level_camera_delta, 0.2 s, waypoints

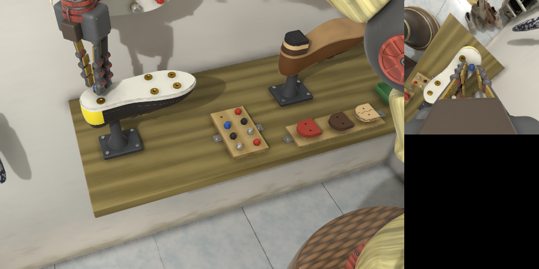R -219 591 720, 0 100 0, -91 -1 42, 23. Camera 787, 1 72 69, 100 -1 0

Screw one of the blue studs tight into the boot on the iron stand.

R500500500500499500489
